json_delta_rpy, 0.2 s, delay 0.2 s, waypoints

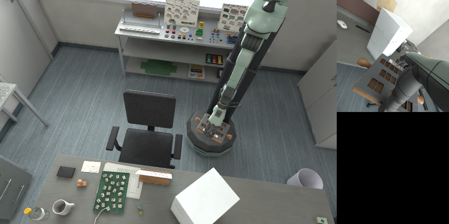R 540 39 334, 0 0 -100, 100 0 0, 115, tips 19 -20 144, 27 133 145, 5 131 148, -16 132 143. Base. Camera 1281 55 1500, -49 -24 -84, -51 86 5

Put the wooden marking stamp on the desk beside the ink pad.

{"arm": {"position": {"x": -1.7, "y": 0.8, "z": 3.7}, "rotation": {"roll": 0.0, "pitch": -0.1, "yaw": -0.4}, "thumb": {"thumb_x": -3.0, "thumb_y": 23.7, "thumb_z": 4.2}, "index": {"index_x": -0.7, "index_y": -17.9, "index_z": 5.4}, "middle": {"middle_x": 0.7, "middle_y": -16.2, "middle_z": 2.2}, "ring": {"ring_x": 1.0, "ring_y": -6.2, "ring_z": 1.9}}, "base": {"forward": -33.2, "left": 1.5, "turn_left": -5.8}}
